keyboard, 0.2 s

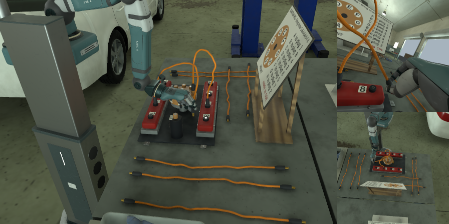R 51 674 1050, 58 81 1, 66 -46 -59, 3, tips 14 33 124, 16 57 126, 6 45 62. Base. Camera 1660, -4 55 84, 100 7 0

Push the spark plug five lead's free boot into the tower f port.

> a14 r10 w49 i12 e1 l5 x3
